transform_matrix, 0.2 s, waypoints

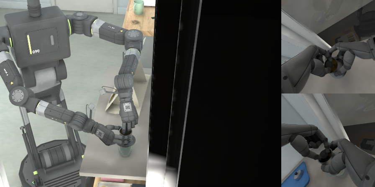R 621 203 131, 7 94 -34, 100 -7 0, 52, tips 15 13 124, 24 80 126, 6 81 125, -10 43 56, -22 42 51. L 621 202 158, -2 1 -100, -97 24 2, 5, tips 5 -32 124, 25 -59 124, 7 -45 70, -10 -42 62, -22 -40 56. Base. Camera 1769 -350 1311, -70 38 -60, 46 89 3
right matrix: 0.021 0.998 0.066 0.621 0.341 -0.069 0.938 0.203 0.940 0.002 -0.341 0.131; gripper: 0.052; thumb: 0.015 0.013 0.124; index: 0.024 0.080 0.126; middle: 0.006 0.081 0.125; ring: -0.010 0.043 0.056; little: -0.022 0.042 0.051
left matrix: -0.237 -0.971 -0.020 0.621 -0.971 0.237 0.006 0.202 -0.001 0.021 -1.000 0.158; gripper: 0.005; thumb: 0.005 -0.032 0.124; index: 0.025 -0.059 0.124; middle: 0.007 -0.045 0.070; ring: -0.010 -0.042 0.062; little: -0.022 -0.040 0.056
base: 0.000 0.000 0.000

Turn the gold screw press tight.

right matrix: 0.020 0.998 0.065 0.621 0.341 -0.068 0.938 0.203 0.940 0.003 -0.342 0.131; gripper: 0.038; thumb: 0.017 0.045 0.117; index: 0.023 0.063 0.122; middle: 0.006 0.065 0.121; ring: -0.010 0.042 0.056; little: -0.021 0.042 0.051
left matrix: -0.238 -0.971 -0.020 0.622 -0.971 0.238 0.007 0.203 -0.002 0.021 -1.000 0.158; gripper: 0.000; thumb: 0.006 -0.043 0.122; index: 0.026 -0.051 0.122; little: -0.021 -0.040 0.056
